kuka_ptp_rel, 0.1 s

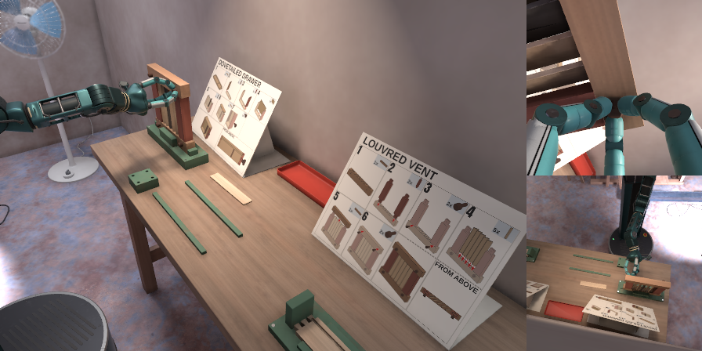R joints 29 9 87 48 -50 -3, 620 -205 253, 94 -35 0, -25 -66 71, 9, tips 0 -12 151, 11 7 152, -11 6 151. Torso joints 770. Base. Camera -231 -1141 737, 69 48 -55, 56 -83 -1

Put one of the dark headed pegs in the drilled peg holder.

PTP_REL {A1 0.00, A2 -0.40, A3 0.53, A4 -0.08, A5 -0.09, A6 0.12}
GRIP(29.8)
